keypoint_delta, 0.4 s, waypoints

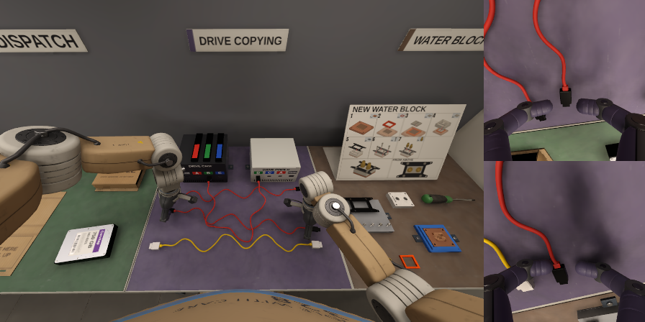R 240 657 247, 19 98 -9, 42 0 91, 25, tips 0 -21 130, 0 20 130. L -255 634 307, -25 97 5, -17 0 -99, 27, tips 0 22 130, 0 -21 131. Base. Head 0 50. Camera 657, 0 77 64, 100 0 0

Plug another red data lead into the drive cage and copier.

R501500503502500505498499497t500500500i500500500 L500500500501500504500500495t500500500i500500500
